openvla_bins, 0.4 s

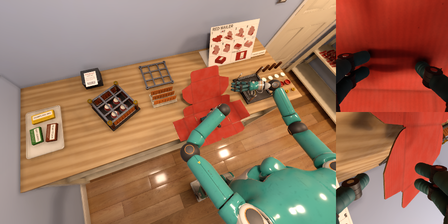R 452 -180 1050, -92 -5 38, -35 51 -78, 59, tips 0 -39 146, 12 37 147, -12 37 147. L 273 44 1050, -11 23 97, -95 25 -17, 59, tips 0 39 145, 12 -36 146, -12 -38 147. Base. Camera 974, 8 -40 -91

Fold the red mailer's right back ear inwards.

140 173 156 152 160 84 119 128 128 128 128 128 128 128 128 128 128 128 128 128 128 128 128 128 128 128 128 127 128 128 128 128 128 128 128
